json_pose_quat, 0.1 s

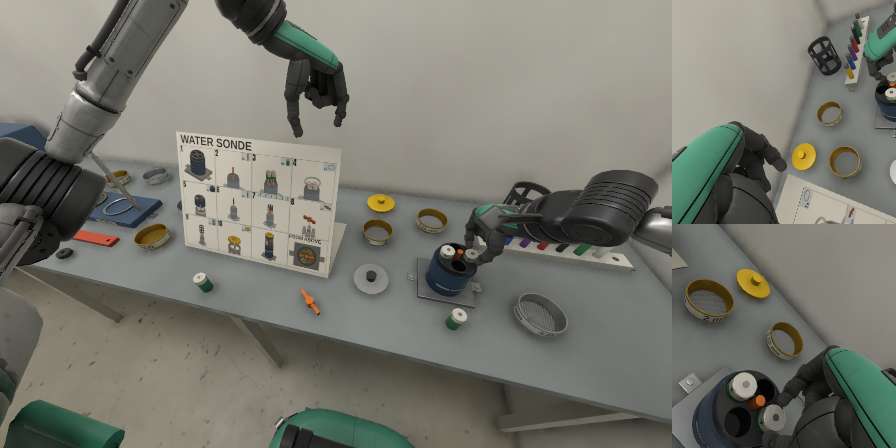R 473 -175 125, -2 -1 -100, 97 25 -3, 15, tips 15 25 124, 15 66 125, 7 45 62, -10 43 56, -22 42 51. L 516 136 338, 0 1 -100, -67 74 0, 40, tips 15 -6 125, 15 -80 126, 6 -43 74, -10 -40 66, -22 -39 60. Base. Head 13 38. Camera 142 19 490, 68 18 -71, 22 -97 -3
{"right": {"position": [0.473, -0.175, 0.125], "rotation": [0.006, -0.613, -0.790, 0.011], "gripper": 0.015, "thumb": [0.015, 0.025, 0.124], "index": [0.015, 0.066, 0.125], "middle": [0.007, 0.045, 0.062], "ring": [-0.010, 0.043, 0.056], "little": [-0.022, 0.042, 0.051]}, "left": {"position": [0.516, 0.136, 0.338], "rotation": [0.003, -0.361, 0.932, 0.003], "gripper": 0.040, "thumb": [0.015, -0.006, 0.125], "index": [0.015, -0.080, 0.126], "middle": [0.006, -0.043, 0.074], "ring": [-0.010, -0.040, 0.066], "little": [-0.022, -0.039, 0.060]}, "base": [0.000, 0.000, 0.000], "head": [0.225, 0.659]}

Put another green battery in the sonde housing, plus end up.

{"right": {"position": [0.474, -0.185, 0.168], "rotation": [0.001, -0.614, -0.790, 0.005], "gripper": 0.019, "thumb": [0.015, 0.023, 0.125], "index": [0.015, 0.070, 0.125], "middle": [0.007, 0.045, 0.063], "ring": [-0.010, 0.042, 0.057], "little": [-0.022, 0.042, 0.052]}, "left": {"position": [0.496, 0.092, 0.309], "rotation": [-0.001, -0.270, 0.963, 0.004], "gripper": 0.028, "thumb": [0.015, -0.016, 0.124], "index": [0.015, -0.075, 0.126], "middle": [0.006, -0.044, 0.074], "little": [-0.021, -0.039, 0.060]}}
